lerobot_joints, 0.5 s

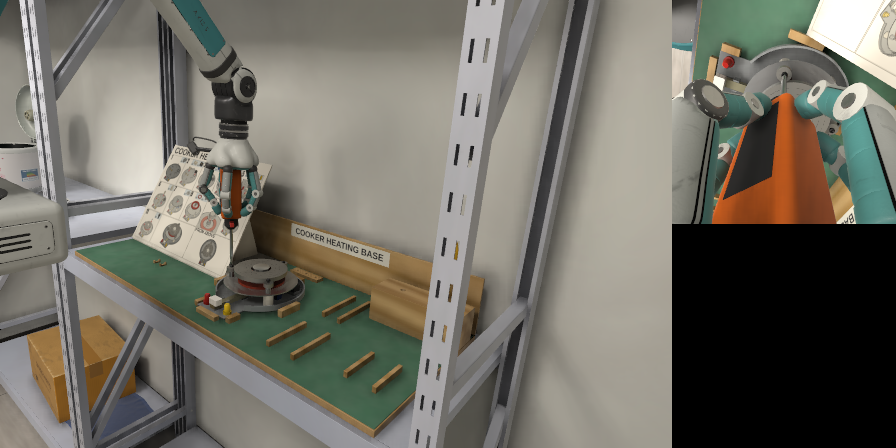R joints -3 23 112 0 46 37, 541 28 206, -2 0 -100, 83 -56 -2, 41, tips 0 -28 146, 25 -10 146, 16 23 145, -19 22 145, -25 -10 146. Torso joints 839. Base. Camera -56 -703 451, 77 58 -28, 62 -78 6
{"j1.pos": -3.2, "j2.pos": 22.6, "j3.pos": 112.3, "j4.pos": 0.0, "j5.pos": 46.3, "j6.pos": 37.4, "grip.pos": 26, "thumb_x.pos": 0.0, "thumb_y.pos": -28.0, "thumb_z.pos": 146.1, "index_x.pos": 25.1, "index_y.pos": -9.7, "index_z.pos": 145.8, "middle_x.pos": 16.5, "middle_y.pos": 22.9, "middle_z.pos": 145.2, "ring_x.pos": -18.7, "ring_y.pos": 22.4, "ring_z.pos": 145.2, "little_x.pos": -25.5, "little_y.pos": -10.5, "little_z.pos": 146.2, "t1.pos": 839.0, "forward.pos": 0.0, "left.pos": 0.0, "turn_left.pos": 0.0}

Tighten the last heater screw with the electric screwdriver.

{"j1.pos": -3.2, "j2.pos": 21.7, "j3.pos": 112.0, "j4.pos": 0.1, "j5.pos": 47.8, "j6.pos": 37.3, "grip.pos": 17, "thumb_x.pos": 0.0, "thumb_y.pos": 13.8, "thumb_z.pos": 113.6, "index_x.pos": -21.0, "index_y.pos": -1.6, "index_z.pos": 108.8, "middle_x.pos": 7.6, "middle_y.pos": -13.1, "middle_z.pos": 123.1, "ring_x.pos": -5.5, "ring_y.pos": -11.1, "ring_z.pos": 123.2, "little_x.pos": 21.5, "little_y.pos": 0.3, "little_z.pos": 107.2, "t1.pos": 839.1, "forward.pos": 0.0, "left.pos": 0.0, "turn_left.pos": 0.0}
